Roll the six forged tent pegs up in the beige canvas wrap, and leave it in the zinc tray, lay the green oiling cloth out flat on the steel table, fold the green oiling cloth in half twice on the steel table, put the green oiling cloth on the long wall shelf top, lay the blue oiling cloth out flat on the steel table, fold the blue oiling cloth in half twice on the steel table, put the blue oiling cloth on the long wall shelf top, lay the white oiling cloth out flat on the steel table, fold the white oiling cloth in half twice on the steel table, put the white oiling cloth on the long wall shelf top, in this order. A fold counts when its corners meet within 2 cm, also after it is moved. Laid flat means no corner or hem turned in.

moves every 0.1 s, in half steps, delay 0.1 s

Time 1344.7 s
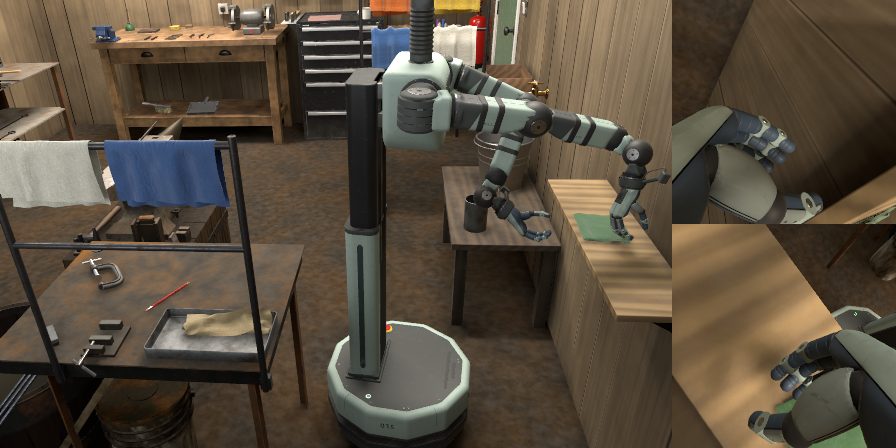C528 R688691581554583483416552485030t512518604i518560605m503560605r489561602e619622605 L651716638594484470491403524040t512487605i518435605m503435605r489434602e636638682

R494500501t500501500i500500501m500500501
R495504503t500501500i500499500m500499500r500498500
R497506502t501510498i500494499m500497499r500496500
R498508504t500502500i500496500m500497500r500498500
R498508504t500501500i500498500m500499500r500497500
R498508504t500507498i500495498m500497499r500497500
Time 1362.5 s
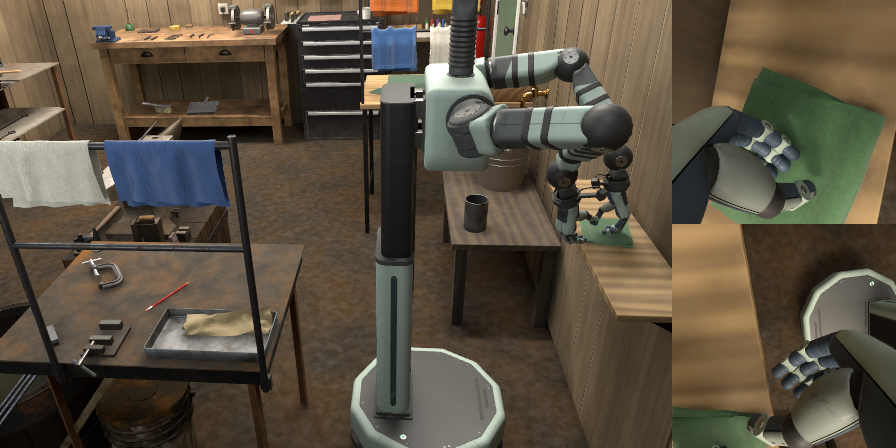C528 R652683570578550537455587479035t512516604i518564605m503563606r489564603e622594510 L675699602460587530430450551020t513477605i518444605m503444605r490444602e654599647

L497500502499488498500
L497500502500482500500
L496500500500476500500
L494500501500474500500m500500501
L494500501500472500500
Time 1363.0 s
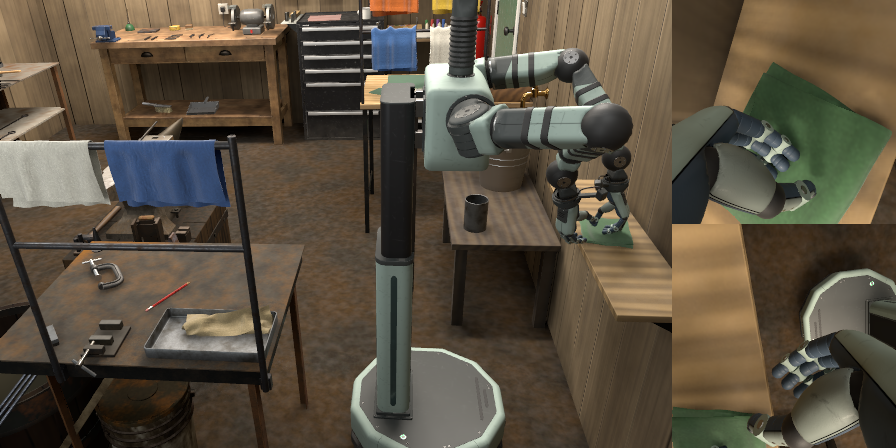C528 R652683570578550537455587479035t512516604i518564605m503563606r489564603e622594510 L674699601456587523423450540020t513477605i518445605m504444604r490444602e654599648

L494500501500472500500
L494500501500472500500
L494500501500472500500
L496500500500472500500
L496500500500472500500
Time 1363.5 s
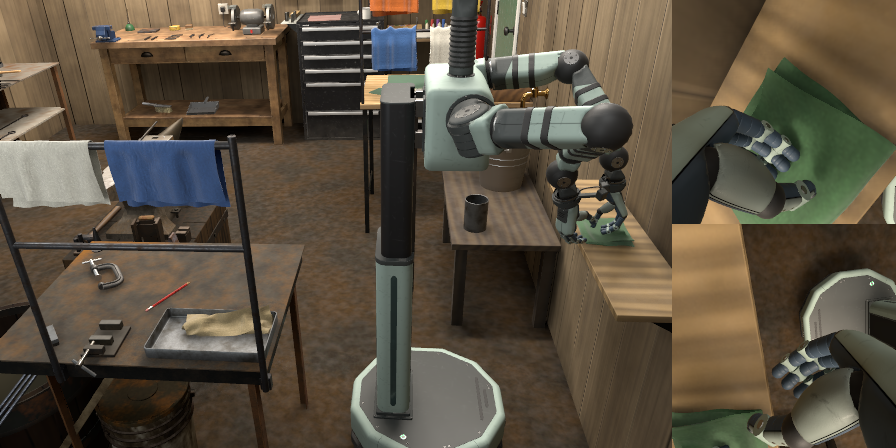C528 R652683570578550537455587479035t512516604i518564605m503563606r489564603e622594510 L673699600451587511415450519019t513477605i518445605m504445605r490444602e655600648

L497500502498472501500i500498501
L498500501498472501500m499500500
L499500503500472500500
L501500502500472500500
L501500502500472500500e503516501
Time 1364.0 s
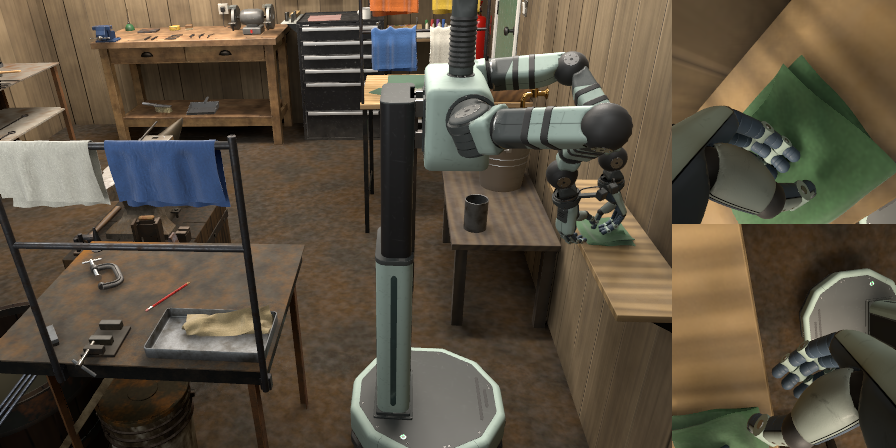C528 R652683570579550537455587479035t512516604i518564605m503563606r489564603e622594510 L673699600450587496414450494019t513477605i517446605m503445605r490444602e655602649

L501500502500472500500m500499501
L500500500500472500500i501497500
L501500502500472500500
L501500502500472500500i500496500
L501500502499472498500
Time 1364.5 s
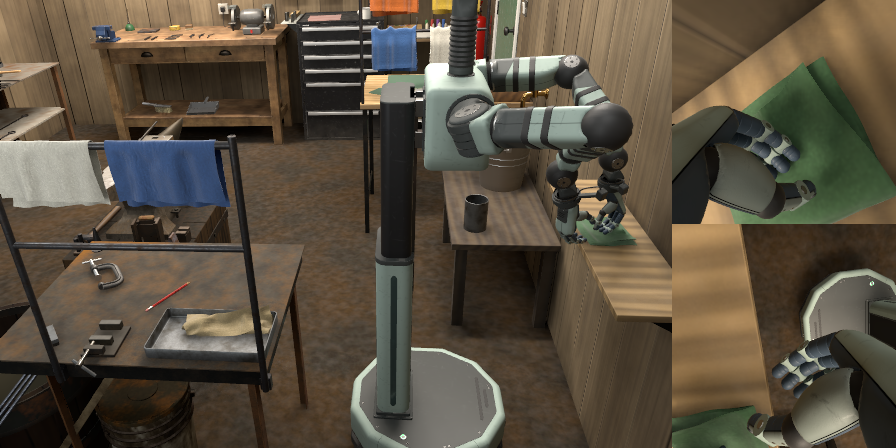C528 R652683570578550537455587479035t512516604i518564605m503563606r489564603e622594510 L674699599452586485418450474019t513477605i518445605m503445606r490444602e656604649

L501500502499472498500m501498500
L499500503500472500500i500497501
L501500502500472500500
L501500502500472500500
L501500502500472500500
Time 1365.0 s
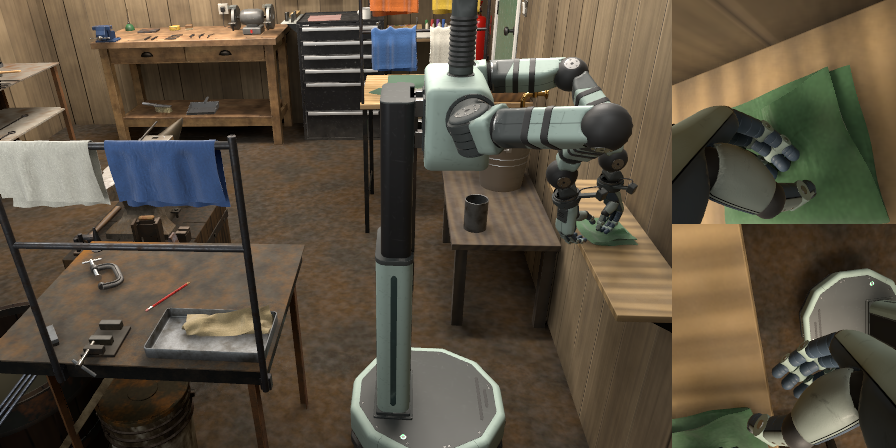C528 R652683570578550537455587479035t512516604i518564605m503563606r489564603e622594510 L675699599458587473427450453020t513477605i518445605m504444605r490444602e656605649

L499500503500472500500
L499500503500472500500
L499500503500472500500m499499500
L499500503500476500500
L499500503500480500500
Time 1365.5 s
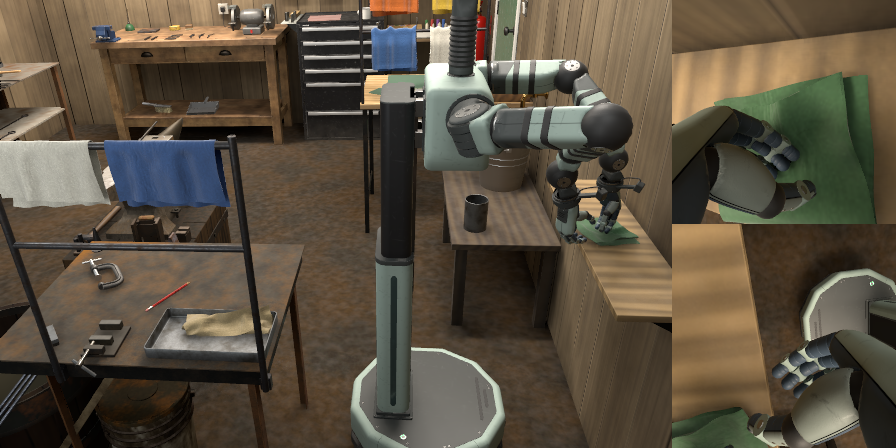C528 R652683570578550537455587479035t512516604i518564605m503563606r489564603e622594510 L676699598467587462443450435020t513477605i517444605m503444605r490444602e656607649

L499500503500486500500
L499500503500490500500i501497501
Lm500500501
hold
hold
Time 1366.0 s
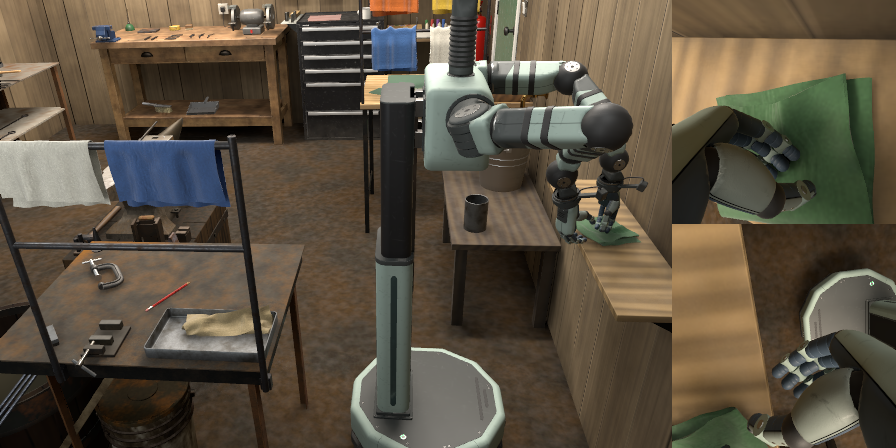C528 R652683570578550537455587479035t512516604i518564605m503563606r489564603e622594510 L676699599470587460449450430020t513477605i518445606m503444606r490444602e656608649

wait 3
L498498501
L498494501i500497500m500500499
L498488501
L498482501
L498474504500496500500i500501500
L498468505500490500500i500502500e498472504
